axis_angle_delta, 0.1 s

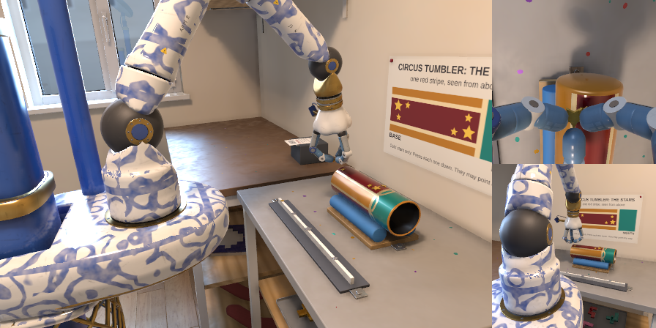R 536 92 138, 19 11 -98, 88 -46 12, 10, tips 0 -14 133, 12 7 133, -10 6 133. Base. Camera 104 -671 429, 23 92 -32, 96 -26 -6

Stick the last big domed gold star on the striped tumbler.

position: 2.4 -0.5 -0.3; rotation: 0.01 1.00 0.02 12.5; gripper: 0.0; thumb: 0.0 0.1 0.0; index: -0.2 -0.2 -0.1; middle: 0.2 -0.1 -0.1
base: 0.0 0.0 0.0
